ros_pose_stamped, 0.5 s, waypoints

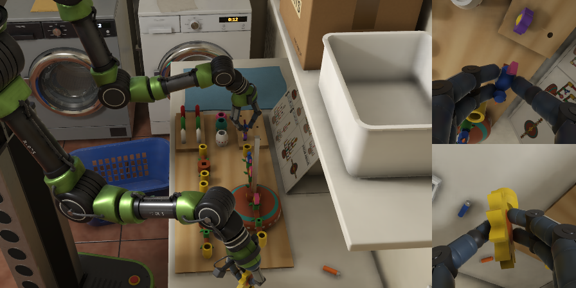R 653 -297 172, 9 13 -99, -82 58 0, 11, tips 0 -15 146, 12 11 146, -12 14 146. L 571 328 131, 10 -12 -99, 82 57 1, 12, tips 0 16 145, 12 -13 146, -12 -13 147. Base. Camera 707 -1022 1233, -13 74 -66, 99 17 0
right_pose: {position: {x: 0.6527, y: -0.2973, z: 0.1718}, orientation: {x: -0.459, y: 0.885, z: 0.035, w: 0.071}}
right_gripper: {position: 0.0110}
right_thumb: {thumb_x: 0.0000, thumb_y: -0.0154, thumb_z: 0.1458}
right_index: {index_x: 0.0115, index_y: 0.0113, index_z: 0.1464}
right_middle: {middle_x: -0.0115, middle_y: 0.0142, middle_z: 0.1458}
left_pose: {position: {x: 0.5707, y: 0.3282, z: 0.1307}, orientation: {x: 0.462, y: 0.883, z: -0.032, w: 0.073}}
left_gripper: {position: 0.0115}
left_thumb: {thumb_x: 0.0000, thumb_y: 0.0156, thumb_z: 0.1446}
left_index: {index_x: 0.0115, index_y: -0.0128, index_z: 0.1462}
left_middle: {middle_x: -0.0115, middle_y: -0.0133, middle_z: 0.1465}
base: {forward: 0.0000, left: 0.0000, turn_left: 0.000}

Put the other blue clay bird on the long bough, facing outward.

right_pose: {position: {x: 0.6527, y: -0.2972, z: 0.1723}, orientation: {x: -0.459, y: 0.885, z: 0.035, w: 0.072}}
right_gripper: {position: 0.0000}
right_thumb: {thumb_x: 0.0000, thumb_y: 0.0061, thumb_z: 0.1360}
right_index: {index_x: 0.0115, index_y: -0.0035, index_z: 0.1396}
right_middle: {middle_x: -0.0115, middle_y: -0.0043, middle_z: 0.1374}
left_pose: {position: {x: 0.5338, y: 0.1885, z: 0.1594}, orientation: {x: 0.484, y: 0.871, z: -0.037, w: 0.076}}
left_gripper: {position: 0.0001}
left_thumb: {thumb_x: 0.0000, thumb_y: 0.0033, thumb_z: 0.1397}
left_index: {index_x: 0.0115, index_y: -0.0022, index_z: 0.1422}
left_middle: {middle_x: -0.0115, middle_y: -0.0031, middle_z: 0.1429}
base: {forward: 0.0000, left: 0.0001, turn_left: 0.000}
